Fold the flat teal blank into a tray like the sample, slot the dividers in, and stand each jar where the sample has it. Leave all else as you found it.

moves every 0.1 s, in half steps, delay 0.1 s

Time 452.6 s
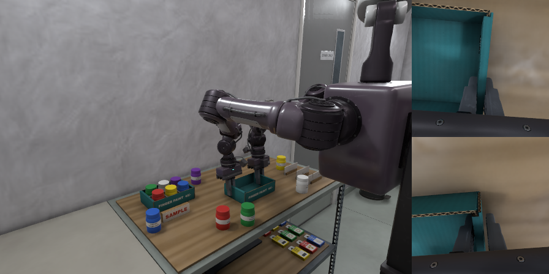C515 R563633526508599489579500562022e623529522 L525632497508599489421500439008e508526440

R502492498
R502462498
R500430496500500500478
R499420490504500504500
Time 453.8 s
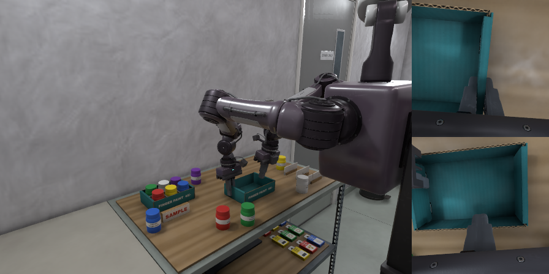C515 R557614498476596516578509562000e628517523 L525632497508599489421500439008e508526440

R429490437518502520500
R421496455514502518500e425506453
R427506471511500513500e439508457
R445518490
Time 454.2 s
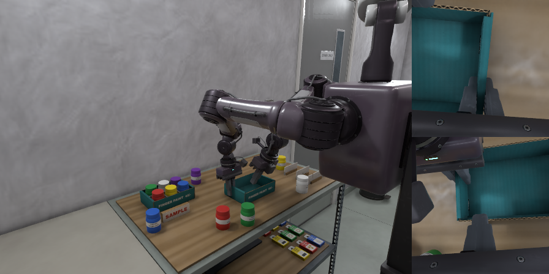C515 R542613485462589527577513563000e612519513 L525632497509599489421500439008e509526440

R465524504502500502500
R485516506
hold
hold
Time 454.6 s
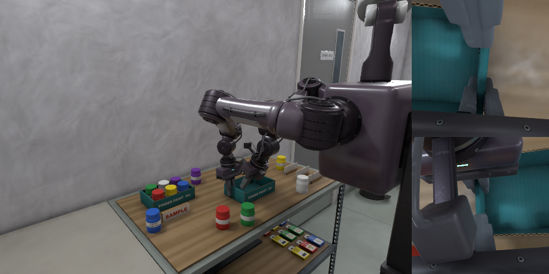C515 R535617485461587529576513563000e609521511 L525632497509599489421500439008e509526440

hold
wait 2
R504500500
R506498501
hold
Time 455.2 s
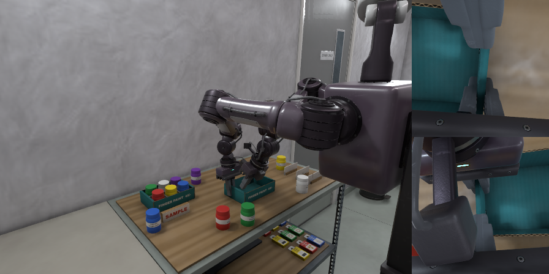C515 R535617485461587529576513563000e609521511 L525632497509599489421500439008e508526440

hold
hold
R502514498 L502502498500500500508
R502528498500500502500 L502504498
R504530498 L502506498
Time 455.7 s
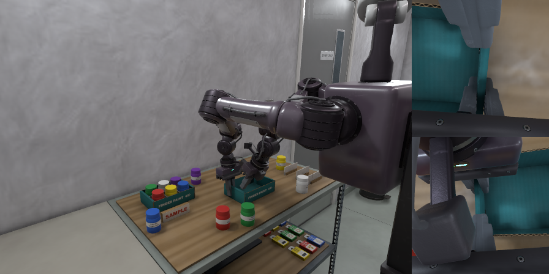C515 R535618485461587529576513563000e609522511 L525632497508599489421500439008e509526440

R504530498 L502510500
R502534498 L502508500
R502536498 L502508500500500500508
R502538498
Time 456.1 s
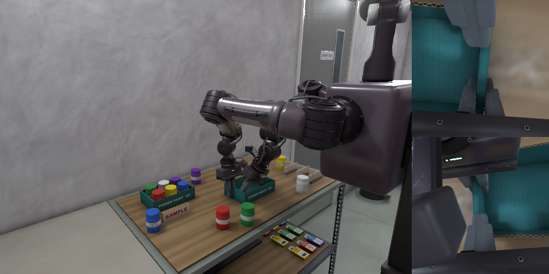C515 R535621485458586530576515563000e609524511 L525633497508599489421500439009e509527440

R504536498499498494500
R504526498 L502504500
R504514498 L502500500
R504512498
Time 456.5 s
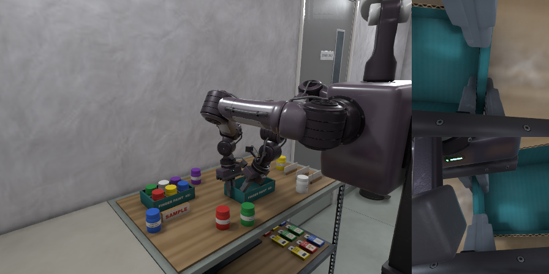C515 R535621485459586530576515563000e609524512 L525633497508599489421500439009e509527440

hold
hold
R504490496 L502500498500500500490
R511468495 L502500498500500500513
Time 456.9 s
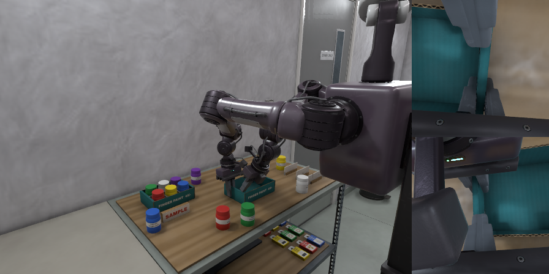C515 R535621485459587529576514563000e609524511 L525633497508599489421500439009e509527440

R529448491
R552444490498504500510
R572460504488520501500e550476534 L502500498
R586480524476538501521e569492546
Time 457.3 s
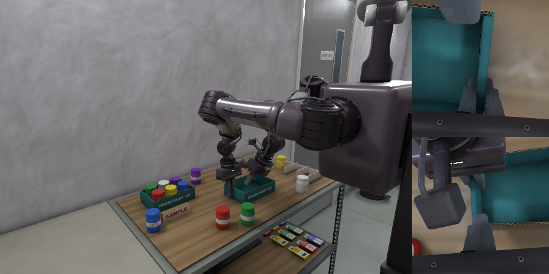C515 R543611484461588528578515561000e616517516 L525633497509599489421500439009e508526440

R596488539470552499500e588504555
R604490544468558498511e601506552 L502496500
R609492549470556497500e617506548 L502470500
R612496555472554495500e623508536 L502440498
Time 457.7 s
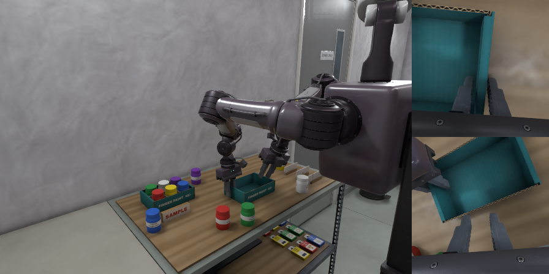C515 R561608492470593522593524528026e631518524 L525633497509599489421500439022e508526440

R612498559476552495500 L502420496
R610500561480548496500 L502414498500498500540
R610502561481546494500 L500422500504494502540
R607502563483546492500 L495436505505488505540
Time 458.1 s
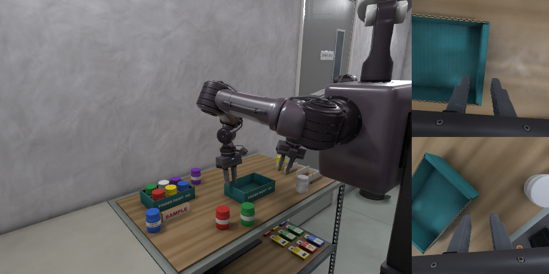C515 R588608507481597513596522482026e667521530 L525615497508599490422500438044e507516435

R607502565485546490500e611510479 L482462514505468507529
R607502565485546490500e600490467 L471484525507446507500
R605502565487546490500e589494464 L464498530507436507500
R604502562489546491500e575514464 L464500532507436505500
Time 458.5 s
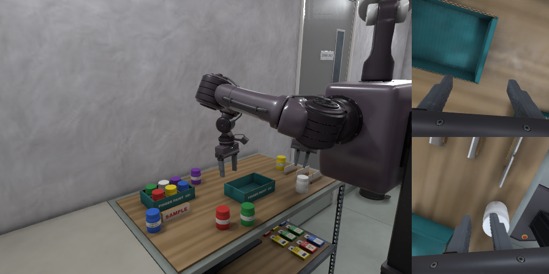C515 R612608521490599506584511447026e691521524 L520608501505600497443500418080e506516434

R602512558489546489500e560516469 L466500532508436503500
R591524553491540489500 L466502530508436501500
R555536533495524493500 L464502532508434499500
R521546510498510496500 L464502532508434499500
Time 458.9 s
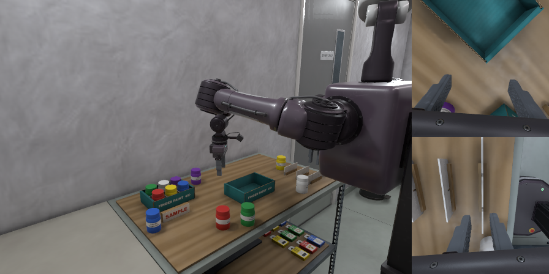C515 R632612534498600500564501423026e702525518 L513608509503600504489504401080e505520435

R502530500 L462502530508436499500
L464500530508436497500
R498498496 L466500530511436495500
L468500531511436495500
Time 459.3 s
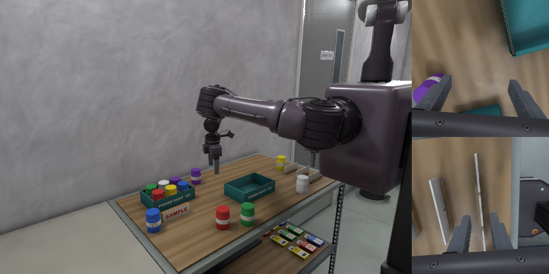C515 R633617535500600500562500422026e702526518 L504609517501599511538510408080e506524436

L466500530509436493500e512512518
L466500532511436491500
L464500532511436491500
L464502530511438491500
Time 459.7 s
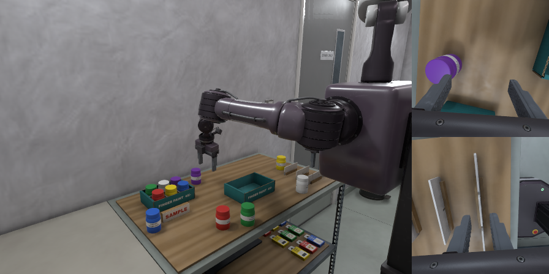C515 R633618535500600500562500422026e702526518 L497609524499598519578512438080e508527439

L466500530511438489500
L466500530512438487500
L466500530512438487500
L469500527512442487500
